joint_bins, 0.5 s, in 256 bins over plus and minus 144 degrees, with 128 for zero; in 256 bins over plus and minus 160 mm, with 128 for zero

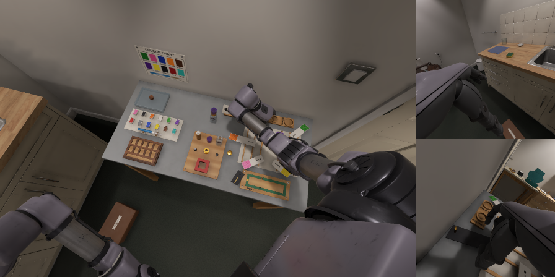R joints 7 22 68 -6 -103 142, 326 -548 49, 5 -11 -99, -85 -52 1, 28, tips 15 17 109, 24 76 109, 5 43 74, -11 40 66, -27 38 59. L joints 20 -1 105 -47 -100 85, 509 394 335, 40 14 -91, 12 -99 -10, 96, tips 15 12 123, 26 -105 124, 5 -106 125, -16 -106 122, -40 -102 103. Torso joints 730. Base. Camera 200 -40 887, 26 -26 -93, -71 -71 0

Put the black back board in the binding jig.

130 127 124 127 130 128 75 128 128 128 128 128 128 128 128 128 128 128 128 128 128 128 128 128 128 128 128 128 255 128 128 128 128 128 128 128 128 128 128 128 128 128 128 128 128 128 128 128
